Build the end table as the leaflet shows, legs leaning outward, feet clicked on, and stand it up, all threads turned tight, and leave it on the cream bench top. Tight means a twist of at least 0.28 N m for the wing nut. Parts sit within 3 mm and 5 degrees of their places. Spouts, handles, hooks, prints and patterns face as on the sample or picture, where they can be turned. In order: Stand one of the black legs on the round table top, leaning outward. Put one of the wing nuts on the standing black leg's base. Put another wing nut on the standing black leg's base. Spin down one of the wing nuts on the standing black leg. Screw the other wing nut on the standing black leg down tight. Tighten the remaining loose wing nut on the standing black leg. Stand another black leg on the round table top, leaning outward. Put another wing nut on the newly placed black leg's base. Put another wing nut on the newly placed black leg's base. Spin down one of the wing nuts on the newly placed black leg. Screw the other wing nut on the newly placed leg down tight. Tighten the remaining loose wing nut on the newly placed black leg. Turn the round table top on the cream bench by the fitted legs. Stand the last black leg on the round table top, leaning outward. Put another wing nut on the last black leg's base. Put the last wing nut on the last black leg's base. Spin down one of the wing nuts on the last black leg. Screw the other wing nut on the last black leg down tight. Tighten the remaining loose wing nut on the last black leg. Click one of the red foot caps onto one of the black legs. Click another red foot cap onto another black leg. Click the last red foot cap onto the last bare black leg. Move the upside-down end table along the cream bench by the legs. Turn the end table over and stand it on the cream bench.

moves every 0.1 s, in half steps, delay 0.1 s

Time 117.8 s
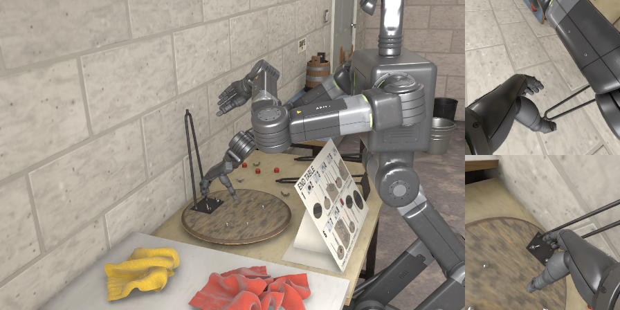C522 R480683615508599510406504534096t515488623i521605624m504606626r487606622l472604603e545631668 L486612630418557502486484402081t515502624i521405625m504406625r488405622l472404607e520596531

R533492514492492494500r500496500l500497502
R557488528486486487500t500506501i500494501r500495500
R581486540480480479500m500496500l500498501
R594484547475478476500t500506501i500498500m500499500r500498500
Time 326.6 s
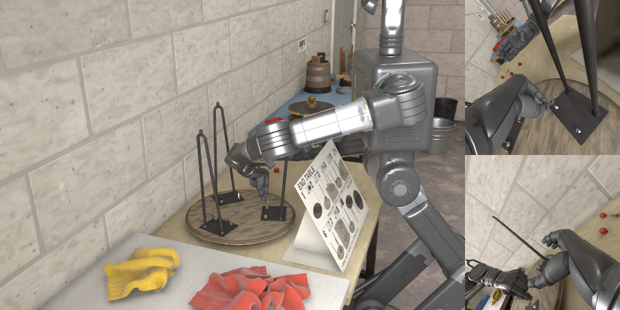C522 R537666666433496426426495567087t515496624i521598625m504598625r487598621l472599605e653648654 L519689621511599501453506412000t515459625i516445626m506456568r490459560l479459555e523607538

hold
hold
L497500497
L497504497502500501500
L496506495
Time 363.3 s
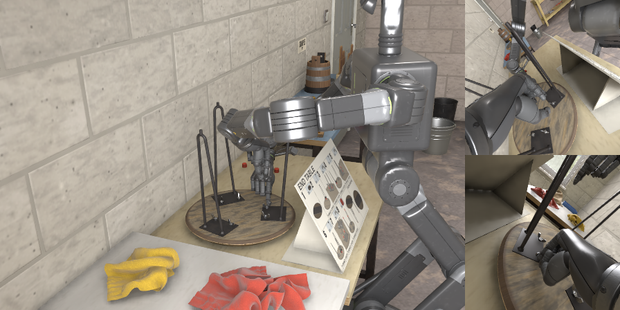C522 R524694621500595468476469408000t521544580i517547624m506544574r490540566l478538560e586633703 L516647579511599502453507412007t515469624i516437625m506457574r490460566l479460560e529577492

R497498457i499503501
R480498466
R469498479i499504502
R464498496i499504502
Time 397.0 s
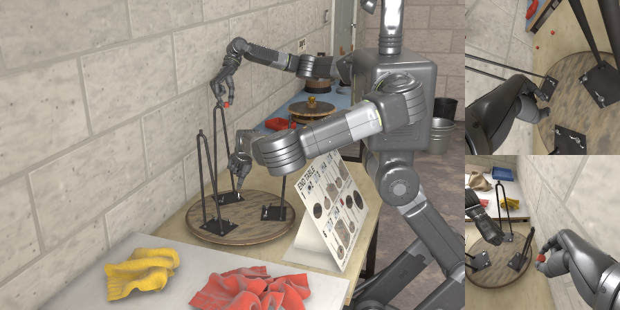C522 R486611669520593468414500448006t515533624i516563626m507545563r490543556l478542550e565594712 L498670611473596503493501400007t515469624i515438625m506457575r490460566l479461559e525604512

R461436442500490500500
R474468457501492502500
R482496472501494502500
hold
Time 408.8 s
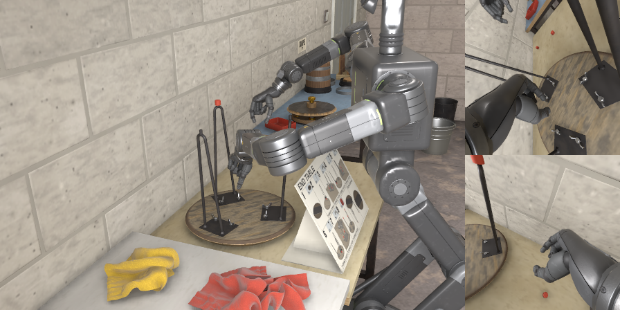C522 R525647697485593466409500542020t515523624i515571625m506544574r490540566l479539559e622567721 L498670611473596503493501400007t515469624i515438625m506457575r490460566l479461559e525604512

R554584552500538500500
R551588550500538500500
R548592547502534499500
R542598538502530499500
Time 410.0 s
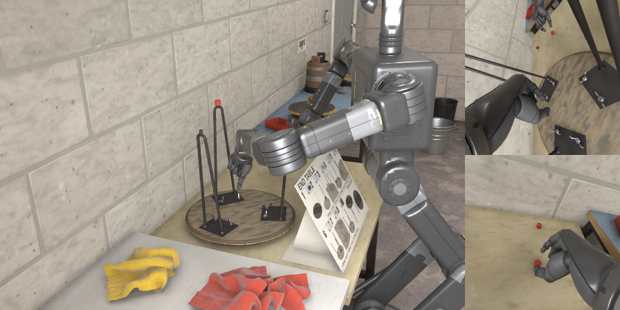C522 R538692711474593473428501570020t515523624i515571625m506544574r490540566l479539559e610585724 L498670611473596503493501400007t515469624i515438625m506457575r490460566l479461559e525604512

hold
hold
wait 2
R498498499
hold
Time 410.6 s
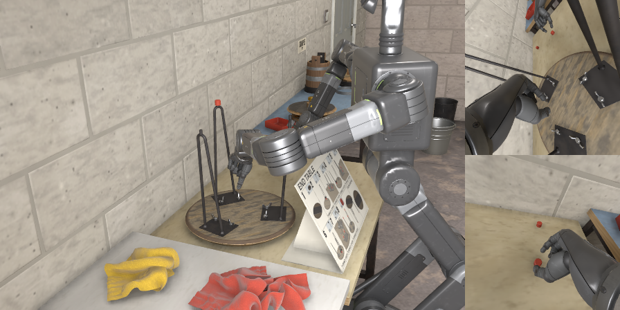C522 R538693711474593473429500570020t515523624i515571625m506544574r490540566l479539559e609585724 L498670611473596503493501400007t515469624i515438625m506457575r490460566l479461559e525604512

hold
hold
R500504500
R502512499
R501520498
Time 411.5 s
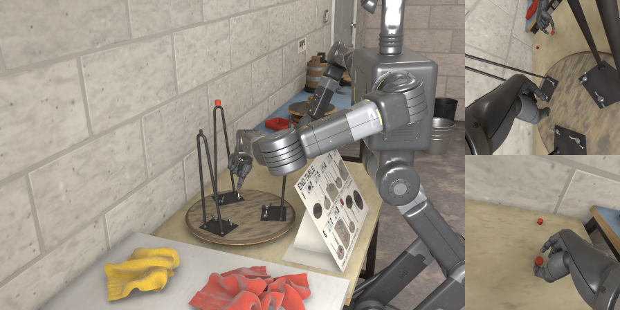C522 R538698711474593473429501570020t515523624i515571625m506544574r490540566l479539559e604587724 L498670611473596503493501400007t515469624i515438625m506457575r490460566l479461559e525604512

R502508499e493510498
Re496504499
hold
R499498498
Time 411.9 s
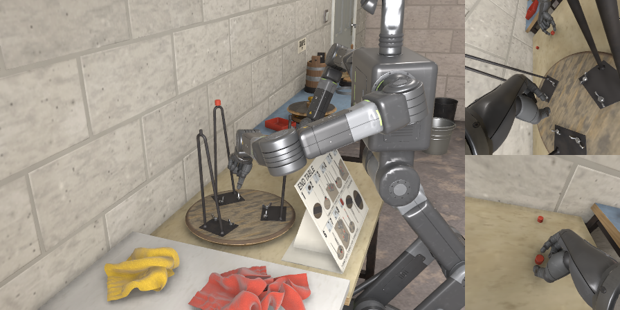C522 R538700711474593473429500570020t515523624i515571625m506544574r490540566l479539559e603588724 L498670611473596503493501400007t515469624i515438625m506457575r490460566l479461559e525604512

Rt500501500i500498500
Rt500503500i500496500
Ri500496500
Rt500503500i500496500
Rt500503500i500496500
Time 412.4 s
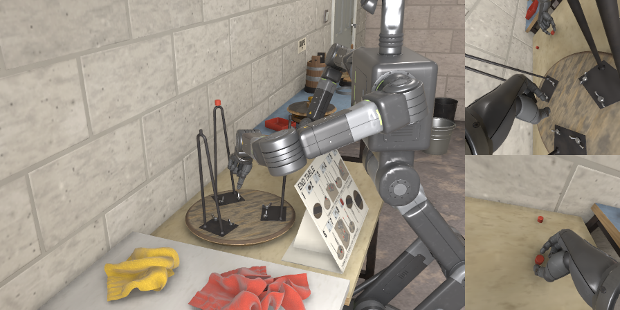C522 R538700711474593473429500570015t515525624i515568625m506544574r490540566l479539559e603588724 L498670611473596503493501400007t515469624i515438625m506457575r490460566l479461559e525604512

Ri500496500
Rt499503500i500496500
Rt499503500i500495500
Rt500503500i500495500
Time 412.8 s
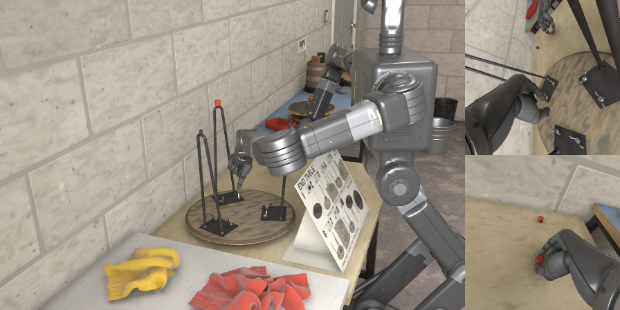C522 R538700711474593473429500570010t515529624i515563626m506544574r490540566l479539559e603588724 L498670611473596503493501400007t515469624i515438625m506457575r490460566l479461559e525604512

Ri500497499
Rt501511497i502489496m500500498r500500498l500500498
Rt502519494i503482493m500500497r500500497
Rt502522492i503480492m500500497r500500497l501500497
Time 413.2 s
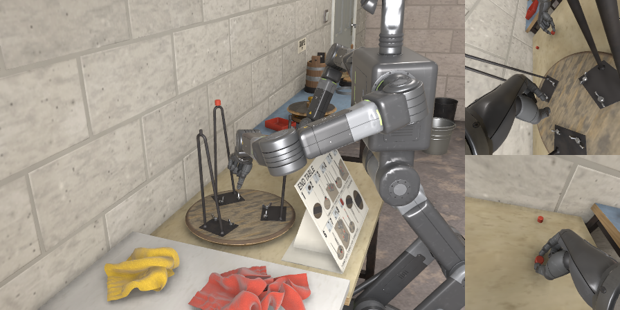C522 R538700711474593473429500570007t515530624i516560625m506544572r490540564l479539558e603588724 L498670611473596503493501400007t515469624i515438625m506457575r490460566l479461559e525604512

Rt502522492i504480492m500500497r500500497
Rm500500497r500500497l501501498
Rt501517495i503483494m500500497r500500497l500500498
Rt500509498i500489496m500500497r500500497l500500498
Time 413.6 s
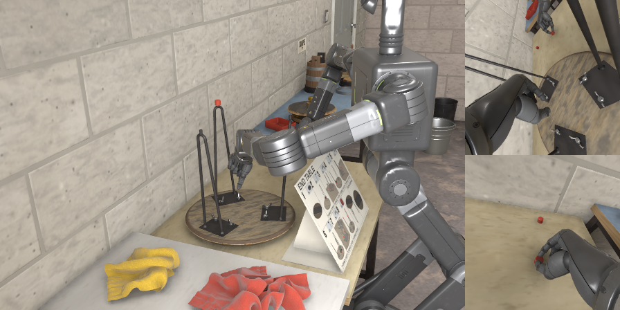C522 R538699711474593473429500570000t516536622i518556624m506544568r490540561l479540555e604588724 L498670611473596503493501400007t515469624i515438625m506457575r490460566l479461559e525604512

R501506498502500499500t500510497i500488495m500500497l500500498
Rt501511496i501487494m500500497r499501498l500501498
Rt501513495i502486494
hold
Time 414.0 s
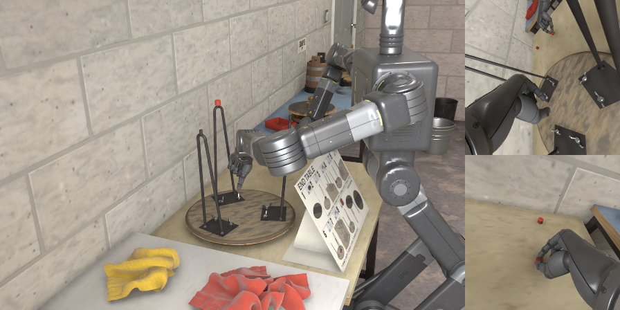C522 R538699711473593474429500570000t516536623i516556624m507544565r490541558l479540553e604588724 L498670611473596503493501400007t515469624i515438625m506457575r490460566l479461559e525604512

R503494497t501515494i503485493m500501499r500501499l500501499
R503470495501498498500
R503438489505496496500
R504410476509492495500t501516494i501484493m500500499r500501499l500501499
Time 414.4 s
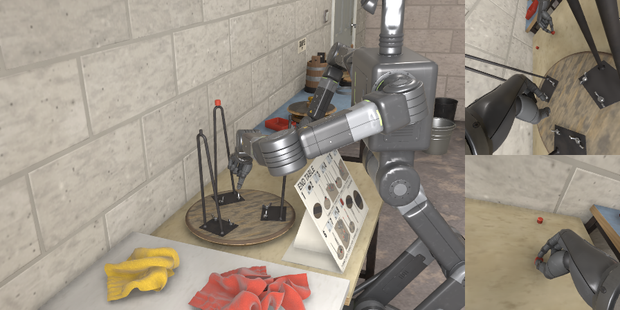C522 R538696711475593474428500570000t516536622i518555624m507545564r490541557l478541552e608585724 L498670611473596502493501400007t515469624i515438625m506457575r490460566l479461559e525604512

R507396465513488494500e569452496 Le500500500
R509388456516484491500
R509390450518478489500
R507392444515472488500
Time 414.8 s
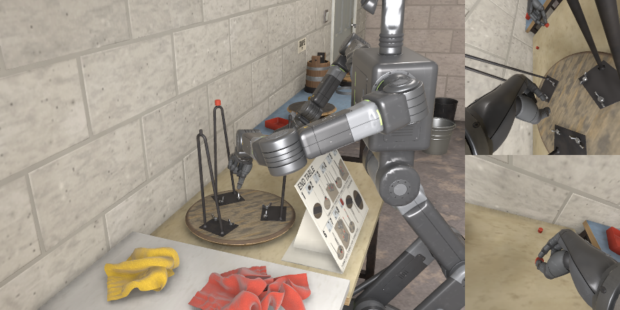C522 R540676705481596481423497564000t515536623i516555624m507545563r490542557l478542551e621576723 L498670611473596503493501400007t515469624i515438625m506457575r490460566l479461559e525604512

R503396437510466485500
R502402431507462481500
R497404422503456481500
R494410419498452478500
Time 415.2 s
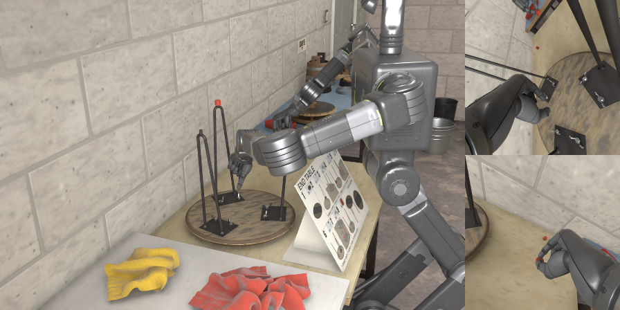C522 R541657693495599485411502545000t515536623i516555624m507545563r490542557l478542551e625567721 L498670611473596503493501400007t515469624i515438625m506457575r490460566l479461559e525604512

R491412415496446476500e486488502
R490418410494442477500
R489420406490438480500
R490426403488438480500
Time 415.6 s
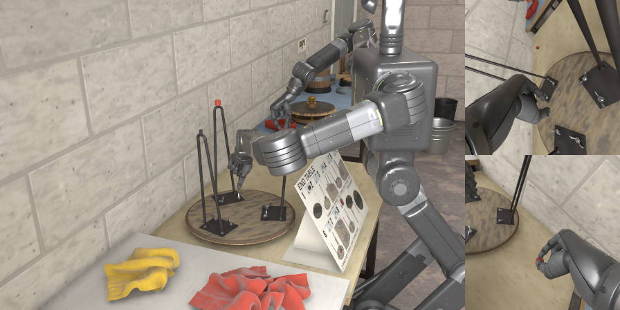C522 R540639675517597484402518507000t515536623i516555624m507545563r490542557l478542551e620568722 L498670611473596503493501400007t515469624i515438625m506457575r490460566l479461559e525604512

R490428403488436485500
R491432405488436487500
R491436405487436491500
R489440408486436494500
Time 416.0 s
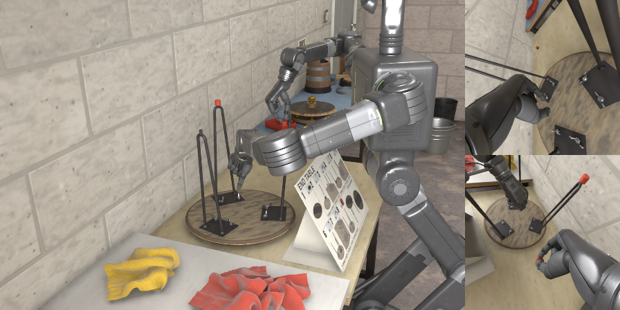C522 R539628659530594487408525470000t515536623i516555624m507545563r490542557l478542551e603581724 L498670611473596503493501400007t515469624i515438625m506457575r490460566l479461559e525604512

R489442408484436496500
R489444408484436496500
R491446407485436498500
R492450409484438500500e375536445
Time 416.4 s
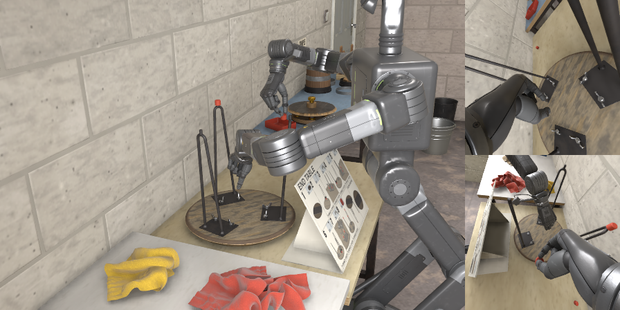C522 R537617642537592492430523432000t515536623i516555624m507545563r490542557l478542551e578595719 L498670611473596502493501400007t515469624i515438625m506457575r490460566l479461559e525604512

R492450409482438501500e381524437
R492450409482438501500
R492450409484438500500
R492450411482438501500
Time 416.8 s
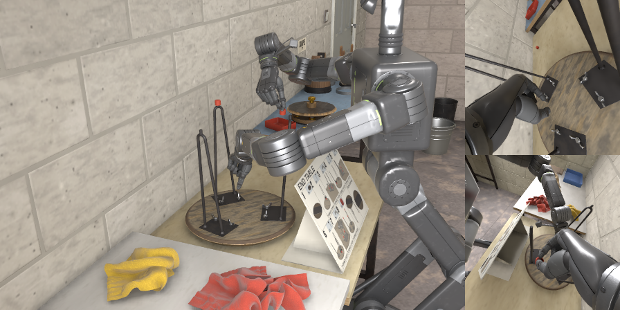C522 R535608626539592498464513408000t515536623i516555624m507545563r490542557l478542551e555598705 L498670611473596503493501400007t515469624i515438625m506457575r490460566l479461559e525604512

R493456415484442500500
R494466425486448502500
R496484441488460501500
R500506463492474500500
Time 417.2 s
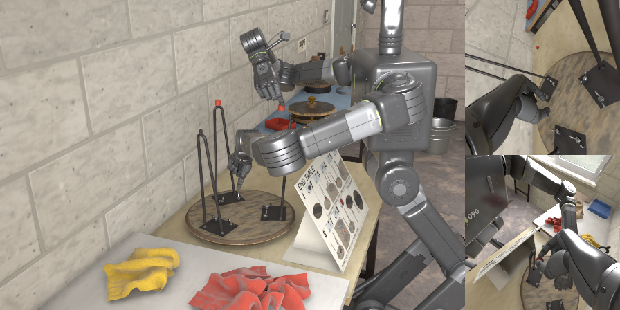C522 R533600611538592503500503400000t515536623i516555624m507545563r490542557l478542551e540599688 L498670611473596503493501400007t515469624i515438625m506457575r490460566l479461559e525604512

R501516481496486501500
R502512493498494501500
hold
hold
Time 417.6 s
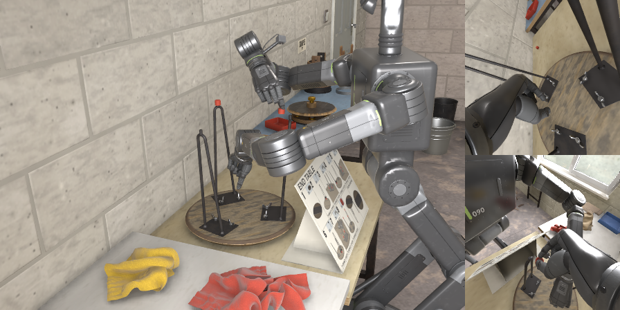C522 R533602607538592504510500400000t515536623i516555624m507545563r490542557l478542551e539601686 L498670611473596503493501400007t515469624i515438625m506457575r490460566l479461559e525604512

hold
hold
hold
R504498499
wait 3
R510498497
R517498495501500498500
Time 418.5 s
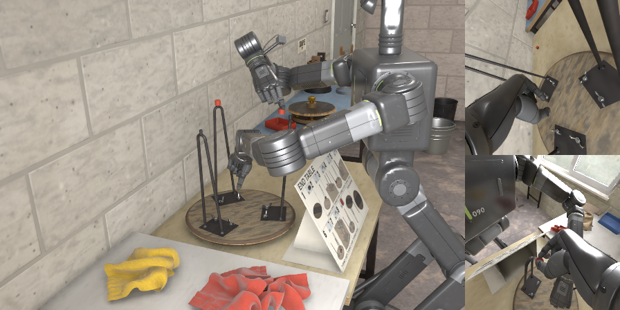C522 R534602607538592504509500400000t515536623i516555624m507545563r490542557l478542551e539601686 L498670611473596503493501400007t515469624i515438625m506457575r490460566l479461559e525604512

R526496495503500495500
R528496495503500495500
R528498495503500495500
R522502496
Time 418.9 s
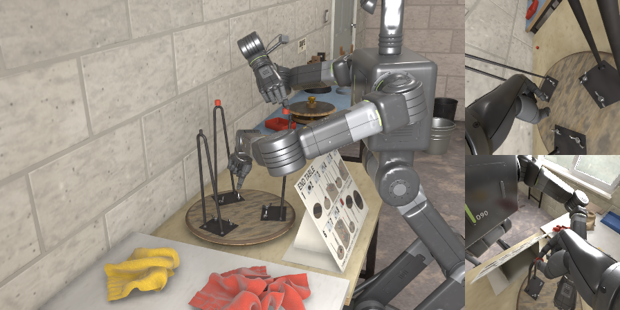C522 R538602606541591505509502400000t515536623i516555624m507545563r490542557l478542551e539601686 L498670611473596503493501400007t515469624i515438625m506457575r490460566l479461559e525604512

R515506496501500498500
R508508498
hold
hold
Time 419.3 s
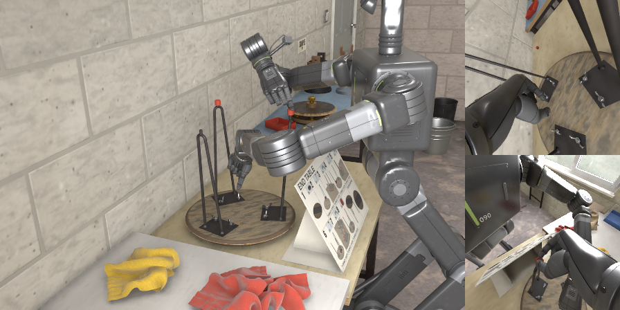C522 R540603606542591506509502400000t515536623i516555624m507545563r490542557l478542551e540602686 L498670611473596503493501400007t515469624i515438625m506457575r490460566l479461559e525604512

hold
R502502499
R502504499
R502508499
R504512499
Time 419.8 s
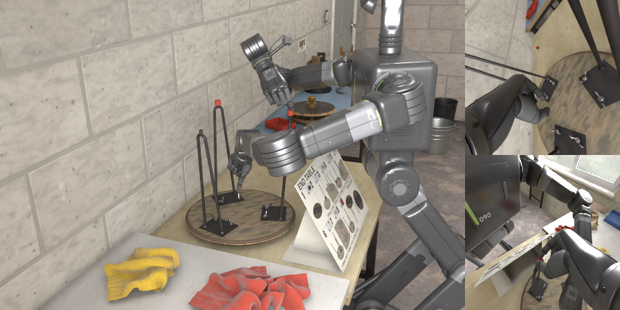C522 R540603606542591506509502400000t515536623i516555624m507545563r490542557l478542551e540602686 L498670611473596503493501400007t515469624i515438625m506457575r490460566l479461559e525604512

R502498499
hold
hold
hold
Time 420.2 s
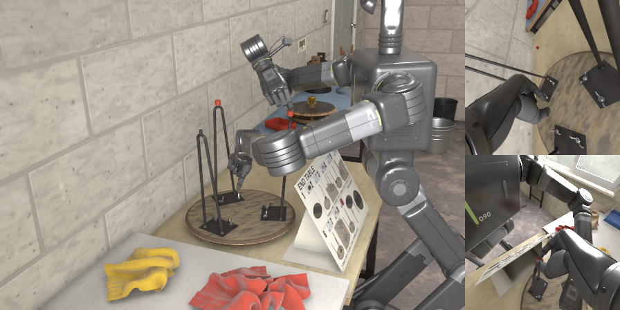C522 R540603606542591506509502400000t515535623i516555624m507545563r490542557l478542551e540602686 L498670611473596503493501400007t515469624i515438625m506457575r490460566l479461559e525604512

hold
hold
hold
hold
R503502497
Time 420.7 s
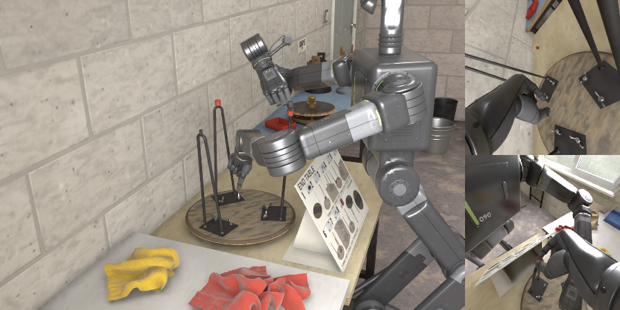C522 R540603606542591506509502400000t515535623i516555624m507545563r490542557l478542551e540602686 L498670611473596503493501400007t515469624i515438625m506457575r490460566l479461559e525604512

R503504497
R504506499
R503506497
hold
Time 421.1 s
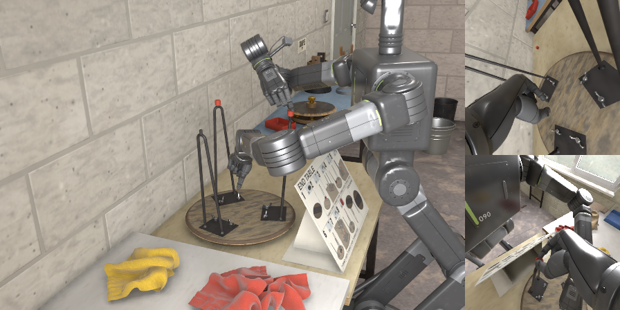C522 R540605606542591506509502400000t515535623i516555624m507545563r490542557l478542551e540603687 L498670611473596503493501400007t515469624i515438625m506457575r490460566l479461559e525604512

R501500498
R503502497
R503504497
R503504497
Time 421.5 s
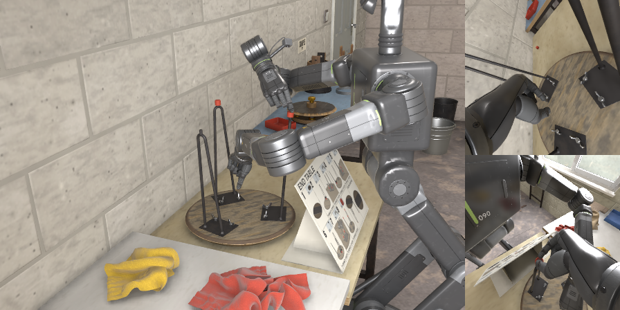C522 R540605606542591506509502400000t515535623i516555624m507545563r490542557l478542551e540603687 L498670611473596503493501400007t515469624i515438625m506457575r490460566l479461559e525604512

R503506497
hold
hold
R503504497
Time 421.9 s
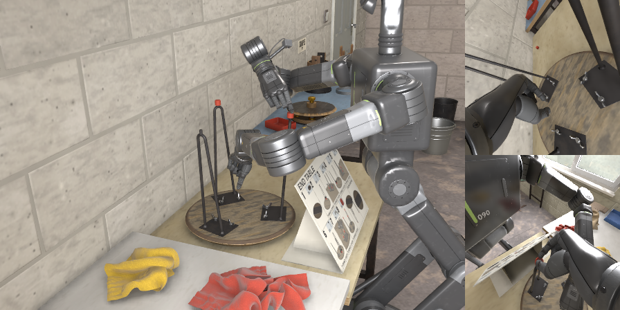C522 R540605606542591506509502400000t515535623i516555624m507545563r490542557l478542551e540603687 L498670611473596503493501400007t515469624i515438625m506457575r490460566l479461559e525604512

R504504499
hold
hold
hold
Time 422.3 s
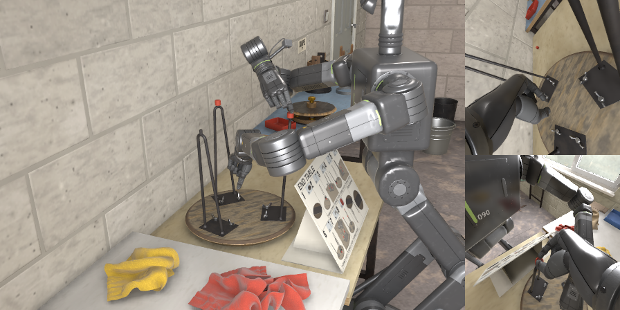C522 R540605606542591506509502400000t515535623i516555624m507545563r490542557l478542551e540603687 L498670611473596503493501400007t515469624i515438625m506457575r490460566l479461559e525604512

R504506499
R504504499
R504502499
hold
R504500501
R506498498
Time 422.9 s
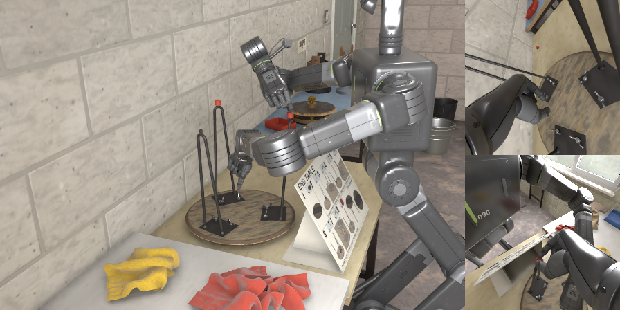C522 R540605606542591506509502400000t515535623i516555624m507545563r490542557l478542551e540603687 L498670611473596503493501400007t515469624i515438625m506457575r490460566l479461559e525604512

R508500498
R505498496
R503498495
R503500497
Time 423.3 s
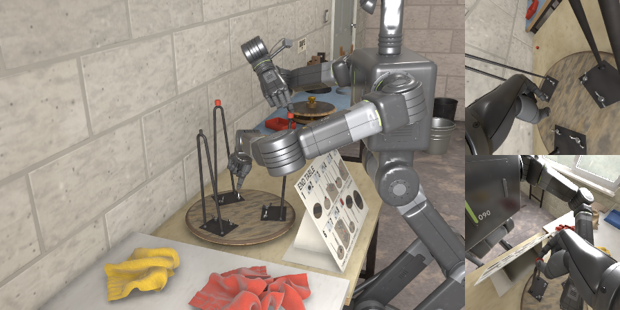C522 R540605606542591506509502400000t514535623i516555624m507545563r490542557l478542551e540603687 L498670611473596503493501400007t515469624i515438625m506457575r490460566l479461559e525604512

hold
R504504499
hold
R504506499
R503504497
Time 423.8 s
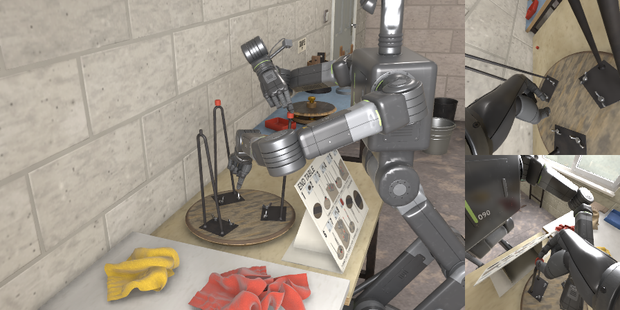C522 R540605606541591506509502400000t514535623i516555624m507545563r490542557l478542551e540603687 L498670611473596503493501400007t515469624i515438625m506457575r490460566l479461559e525604512

R501502496
hold
R501500498
R500498500
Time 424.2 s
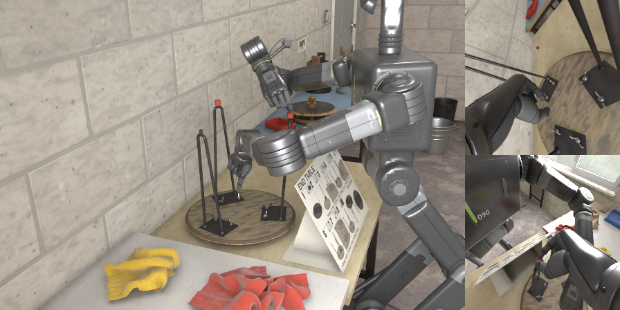C522 R540605606542591506509502400000t515535623i516555624m507545563r490542557l478542551e540603686 L498670611473596503493501400007t515469624i515438625m506457575r490460566l479461559e525604512

hold
R501500498
R501502498
R501504498
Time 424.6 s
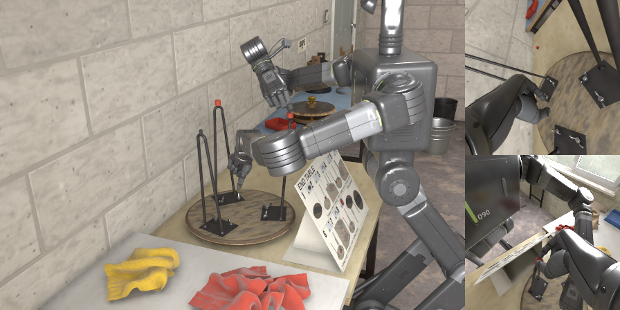C522 R540605606542591506509502400000t515535623i516555624m507545563r490542557l478542551e540603687 L498670611473596503493501400007t515469624i515438625m506457575r490460566l479461559e525604512

R502506499
hold
R502502499
R504500501
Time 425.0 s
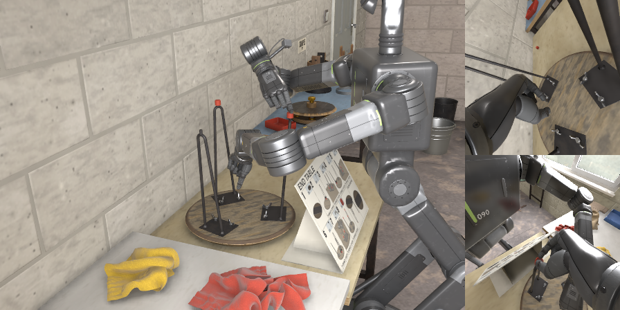C522 R540605606542591506509502400000t515535623i516555624m507545563r490542557l478542551e540604687 L498670611473596503493501400007t515469624i515438625m506457575r490460566l479461559e525604512

R505500503
R505500505
R507498502
R506500500
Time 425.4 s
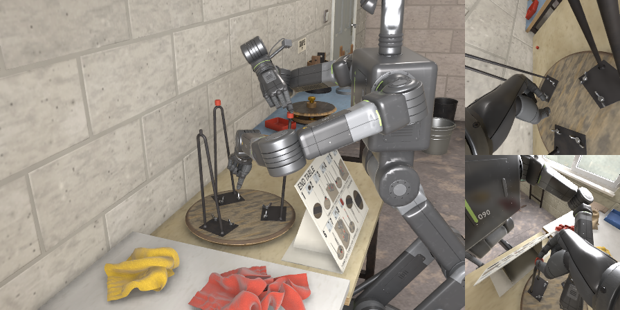C522 R540605606542591506509502400000t515536623i516555624m507545563r490542557l478542551e541604687 L498670611473596503493501400007t515469624i515438625m506457575r490460566l479461559e525604512

R506502500
hold
R505504503
R506504500
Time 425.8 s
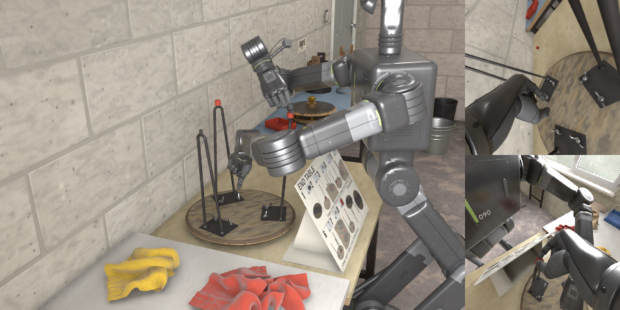C522 R540605607541591505509502400000t514536623i516555624m507545563r490542557l478542551e541604687 L498670611473596503493501400007t515469624i515438625m506457575r490460566l479461559e525604512

R508502500
R506500498
R504502499
hold
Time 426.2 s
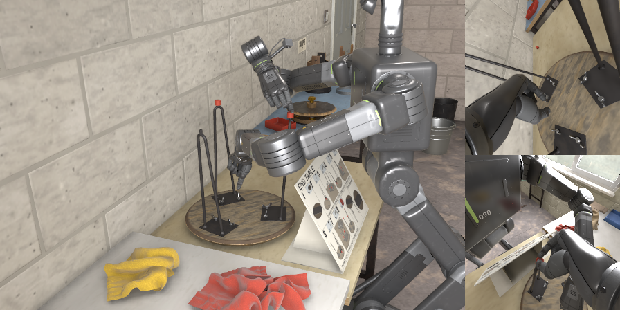C522 R540605606541591506509502400000t514536623i516555624m507545563r490542557l478542551e541604687 L498670611473596503493501400007t515469624i515438625m506457575r490460566l479461559e525604512

R504504499
R504506499
hold
R505502496
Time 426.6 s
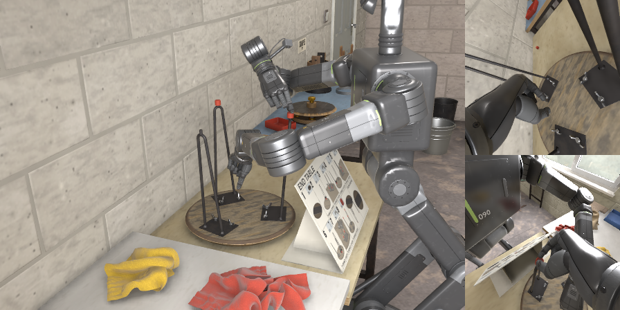C522 R540605606541591506509502400000t514536623i516555624m507545563r490542557l478542551e541604687 L498670611473596503493501400007t515469624i515438625m506457575r490460566l479461559e525604512

R507502494
hold
R507498494
R503500497
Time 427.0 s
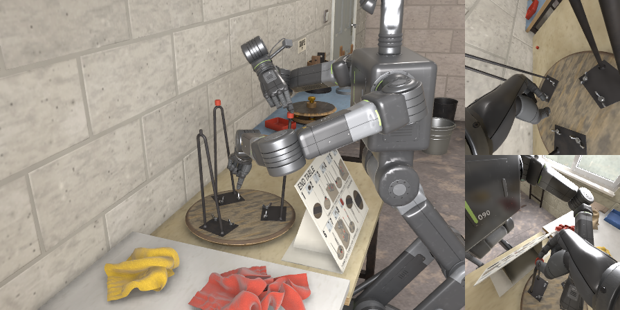C522 R540605606541591506509502400000t514535623i516555624m507545563r490542557l478542551e540603687 L498670611473596503493501400007t515469624i515438625m506457575r490460566l479461559e525604512

hold
R501504498
hold
R503506497
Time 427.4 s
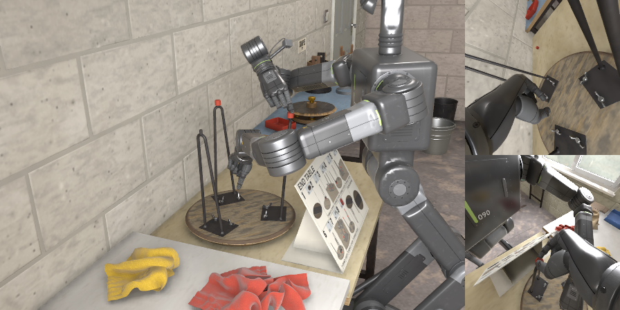C522 R540605606541591506509502400000t514535623i516555624m507545563r490542557l478542551e540604687 L498670611473596503493501400007t515469624i515438625m506457575r490460566l479461559e525604512

R505504496
R502502493
R502500493
R504500493
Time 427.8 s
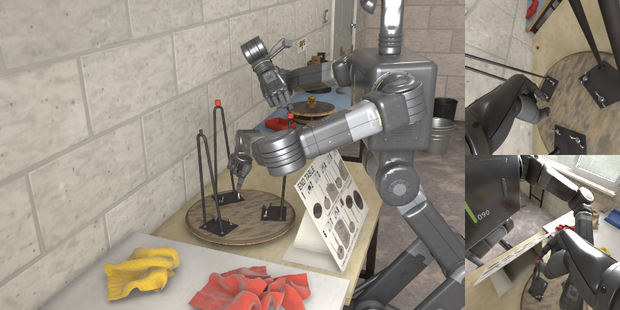C522 R540605606542591506509502400000t515535623i517554624m507545563r490542557l478542551e540603686 L498670611473596503493501400007t515469624i515438625m506457575r490460566l479461559e525604512

R502498493
R501498496
R501500498
R503502497
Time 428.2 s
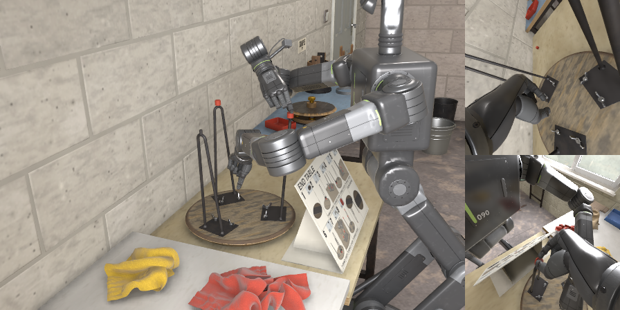C522 R540605606542591506509502400000t515535623i517554624m507545563r490542557l478542551e540603686 L498670611473596503493501400007t515469624i515438625m506457575r490460566l479461559e525604512

R503504497
hold
R501504496
hold
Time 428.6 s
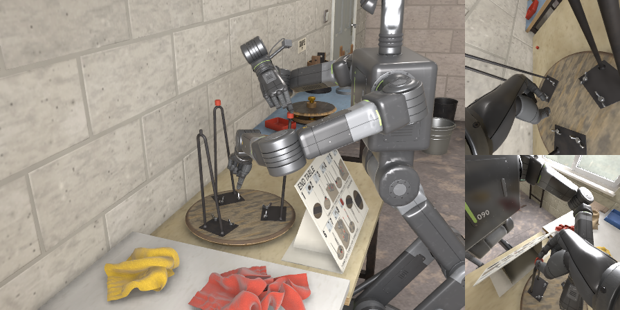C522 R540606606542591506509502400000t515535623i517554624m507545563r490542557l478542551e540604686 L498670611473596503493501400007t515469624i515438625m506457575r490460566l479461559e525604512

R499500496
hold
R499498498
R500498500
R498500501
